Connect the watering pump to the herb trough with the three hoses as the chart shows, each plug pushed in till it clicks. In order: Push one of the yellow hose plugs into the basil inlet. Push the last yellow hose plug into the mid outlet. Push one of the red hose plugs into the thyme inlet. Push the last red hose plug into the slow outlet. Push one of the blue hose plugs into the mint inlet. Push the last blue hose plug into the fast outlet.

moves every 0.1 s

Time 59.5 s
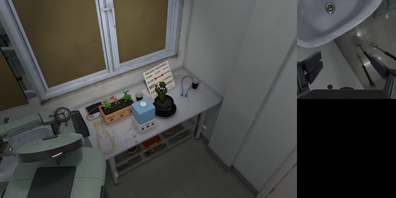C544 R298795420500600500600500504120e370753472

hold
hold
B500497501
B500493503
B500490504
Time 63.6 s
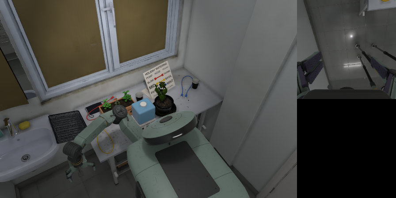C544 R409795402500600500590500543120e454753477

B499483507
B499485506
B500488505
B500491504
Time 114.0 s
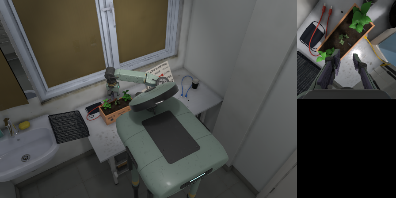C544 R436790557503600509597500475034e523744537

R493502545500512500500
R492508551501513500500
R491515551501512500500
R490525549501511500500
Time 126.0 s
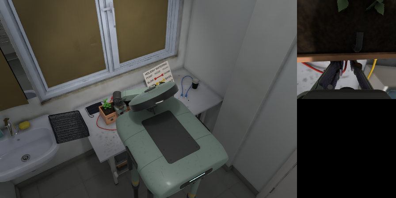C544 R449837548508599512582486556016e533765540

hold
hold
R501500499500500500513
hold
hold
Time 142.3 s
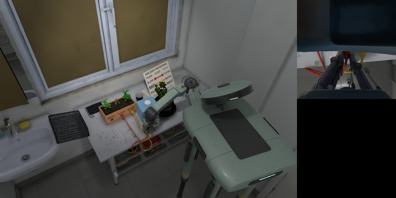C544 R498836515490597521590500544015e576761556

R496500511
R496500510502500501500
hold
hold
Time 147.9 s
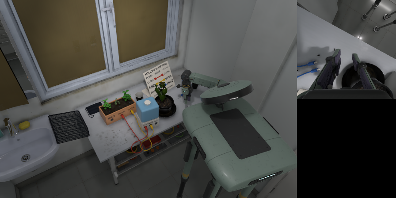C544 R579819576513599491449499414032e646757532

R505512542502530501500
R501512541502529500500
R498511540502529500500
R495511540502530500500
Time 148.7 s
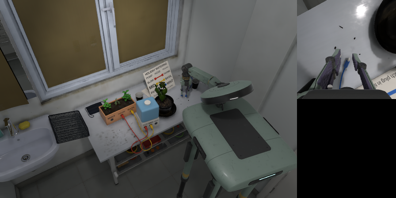C544 R579830613501599487400500493032e631765546

R493510536502528500500
R493509531503523500500
R494507522502516500500
R495503513502509500500
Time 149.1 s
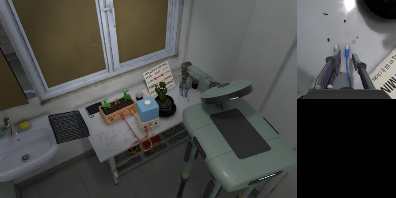C544 R577833624497599489402499522032e622768551

R497501507502504500500
hold
hold
hold
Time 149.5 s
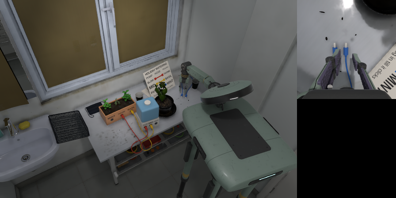C544 R576833626497599490403499526032e621769552

R500511503500500499500
R502522506499501499500
R501529505
R501529504
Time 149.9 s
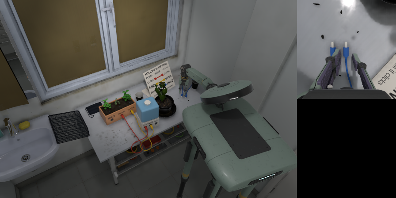C544 R577841627497599489404500527032e618773553

R500520502
R501511501
R500504500
R500503500500500500468
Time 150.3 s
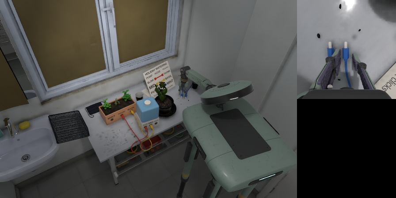C544 R577847628497599490404500526032e618776554

hold
R500502500500500500500
hold
hold
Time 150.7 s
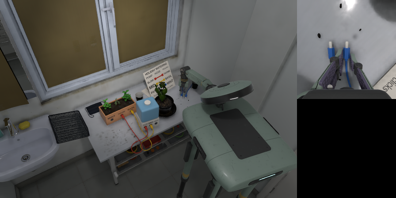C544 R577847628498599490404501527017e618776554

R499502500
hold
hold
R499501500
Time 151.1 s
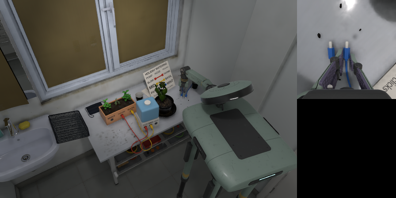C544 R577847628498599490404501527016e618776554

R499495500
R499488500
R500480500
R500476499
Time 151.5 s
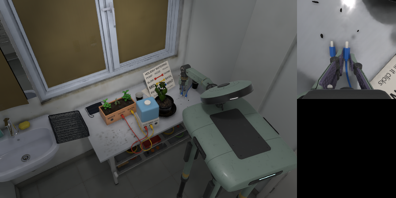C544 R577841628498599490404500526016e618774553

R500480500
R500488500
R500494500
hold
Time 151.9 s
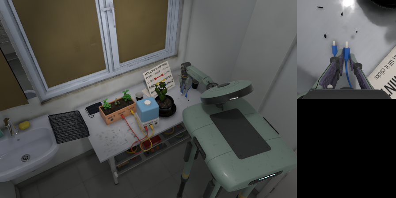C544 R577836628498599490404500526016e618771553

hold
hold
R490495503500501500500
R481487505500502500500
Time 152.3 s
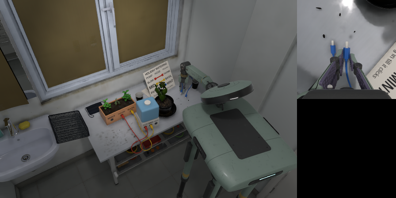C544 R574834629497599489404500527016e617770553

R475480506501503500500
R476474506502503500500
R482461503504503501500
R491448498507503503500
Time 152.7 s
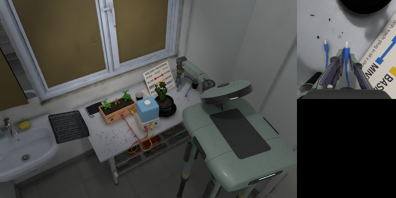C544 R565820631496600494405498532016e609765555

R500439494509502504500
R504438493509501504500
R507438493509501504500
R509439491509501503500
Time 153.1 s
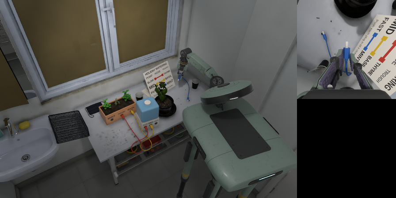C544 R568793627490599509406488533016e619751547

R511440490509501503500e520482483
R512440490510500504500e520487484
R512440488510500504500e519490484
R511441485510499503500e516489484
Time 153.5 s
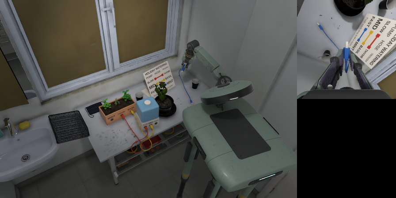C544 R573767622485596524407478530016e628743539

R509442481510498503500e516488483
R509442476511496502500e517490483
R508447470511495501500e519490480
R506452463511493500500e521488475
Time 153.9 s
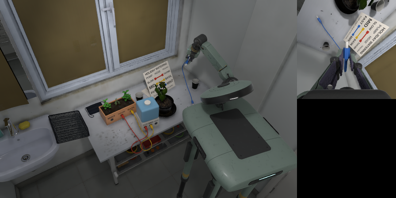C544 R576742611481590539406471520016e636738531

R502461454511489498500
R502470448511486495500
R508477449512483490500e524500473
R517482456511481485500e520505480
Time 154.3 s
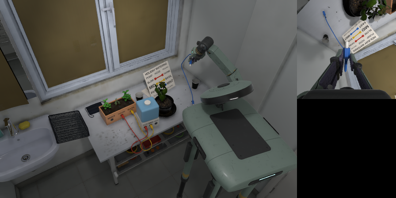C544 R579729589481584551402481494016e646736519

R527485468510480481500e516509488
R535487479509480478500e513507489
R541489489508480475500e511508492
R544490496508481474500e510507492
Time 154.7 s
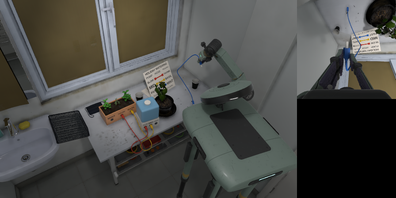C544 R595723581492580559408516465016e653739513

R544489501508482473500
R543487504507483473500
R541483507507484473500e507503491
R539480509508485475500e506504493
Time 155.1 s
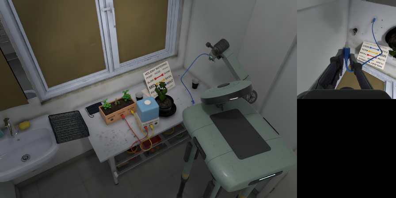C544 R613717583506574567433553448016e657740508

R533478511509486477500e505503495
R528476512509488479500e503501496
R522476513508490482500e501502500
R518477513508492484500e499500502
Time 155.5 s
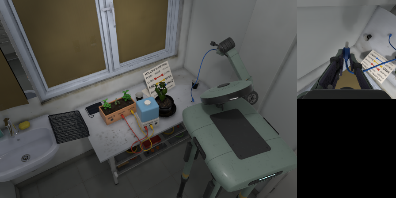C544 R624706588513562577461575446016e658741507

R516477513508493485500e499498500
R514476513507493486500e498499502
R514476513507494486500e498499503
R512478512507494487500e499499501
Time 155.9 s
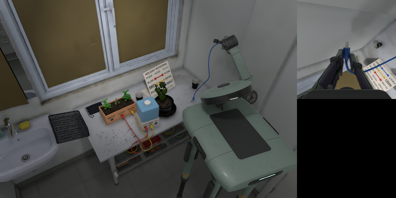C544 R630697593517552584481585451016e657740508

R510481510506495489500e499502503
R509485508505497491500e499502504
R505493505503499495500
R502498501
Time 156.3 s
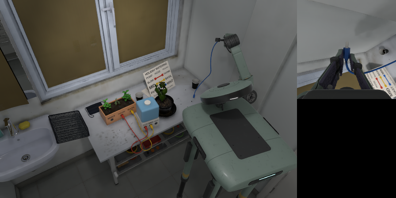C544 R634691596519544588495590456016e656741509

hold
hold
hold
hold
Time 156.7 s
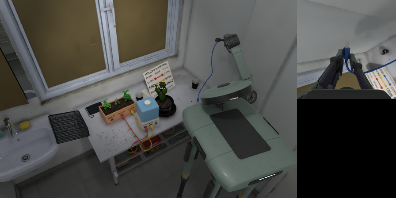C544 R634691596519544588495590456016e657741509

hold
hold
hold
hold
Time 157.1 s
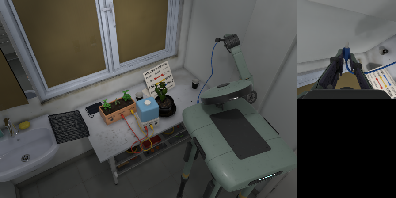C544 R634691596519544588495590456016e657741509

hold
hold
hold
hold
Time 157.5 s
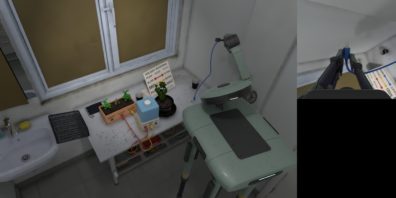C544 R634691596519544588495590456016e657741509

hold
hold
hold
hold
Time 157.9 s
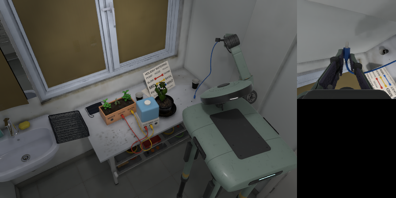C544 R634691596519544588495590456016e657741509

hold
hold
hold
hold
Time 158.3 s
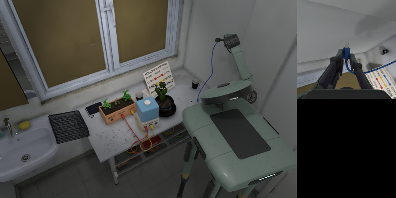C544 R634691596519544588495590456016e657741509

hold
hold
hold
hold
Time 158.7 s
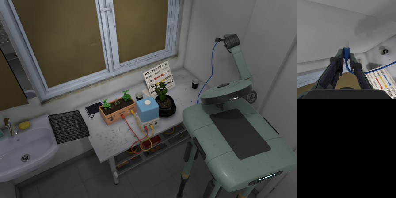C544 R634691596519544588495590456016e657741509

hold
hold
hold
hold
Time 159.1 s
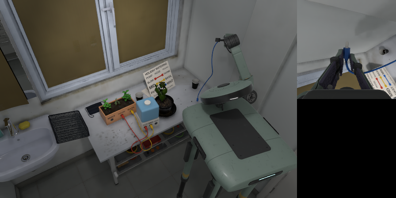C544 R634691596519544588495590456016e657741509

hold
hold
hold
hold
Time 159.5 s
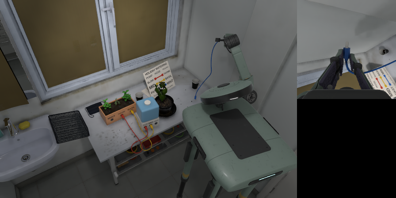C544 R634691596519544588495590456016e657741509

hold
hold
hold
hold
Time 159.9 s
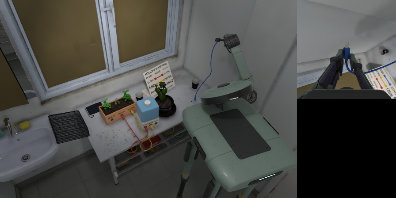C544 R634691596519544588495590456016e657741509

hold
hold
hold
hold
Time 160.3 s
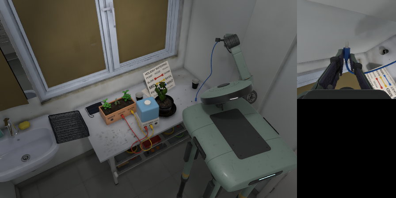C544 R634691596519544588495590456016e657741509

hold
R499494500503500500500
R497487500506499500500
R496480499508499500500
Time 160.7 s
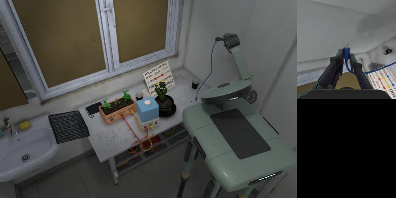C544 R633688596518539590496592461016e657741509

R496476499510499501500
R495473499512499501500
R495474499512499501500
R495474499512499500500
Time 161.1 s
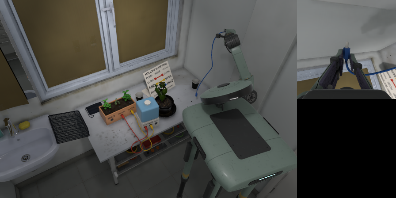C544 R631676596516524596495597477016e656740508

R494472498513499501500e499501504
R492468497514498502500e497501506
R488463497516497503500
R483458495518496504500
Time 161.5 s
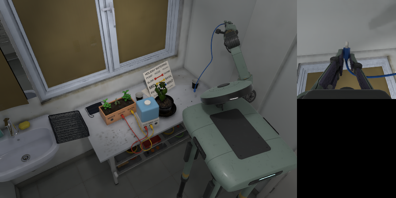C544 R626661595513503599492600498016e655739510

R479454493519495506500
R476456491519493507500
R473458490518492508500e489498515
R470462489515491509500e487497516
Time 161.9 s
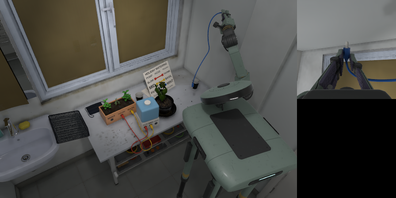C544 R616642591503478597480595522016e651737514

R467464487514489510500e485495515
R464468486512489510500e484496515
R462472486511488510500
R458475486509487510500
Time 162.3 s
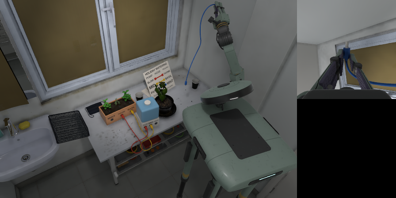C544 R602630586493463593463587532016e644735521

R454478485507486510500
R450482485505486510500
R446485484504485509500
R443490485502484509500e472493516
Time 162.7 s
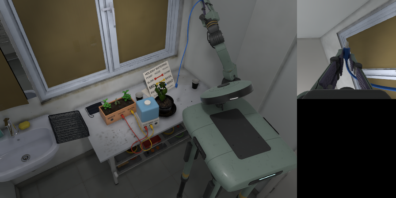C544 R577621578478453586442577527016e634731526

R441494485500483508500e470494516
R442497486499484507500e471494514
R441500486498484507500e470495513
R440502487497484505500e469495512
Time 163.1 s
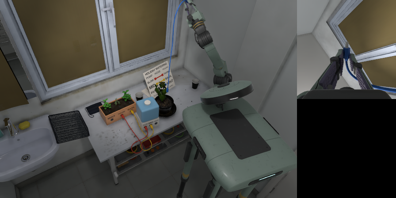C544 R555620573465452580430571512016e621728533

R437503489497485504500
R438504491497486503500
R437506492496487501500e461496510
R438507493496488499500e455499511
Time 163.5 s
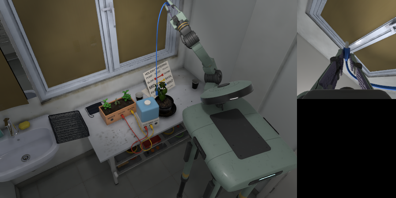C544 R524622568449455573427568491016e606725537

R435508494495488499500e451500509
R437509495496489498500e454501506
R437510495496489497500e456502503
R438512496497489497500e451508504
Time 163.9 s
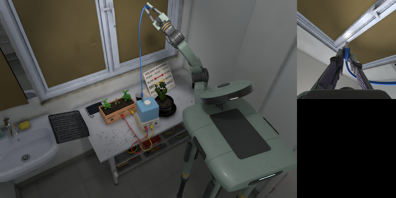C544 R496626566436462566432569475016e585725539

R440513496497489496500e452508501
R439515497498490495500e459505497
R442516496499491494500e458507495
R444520496499492493500e460509494
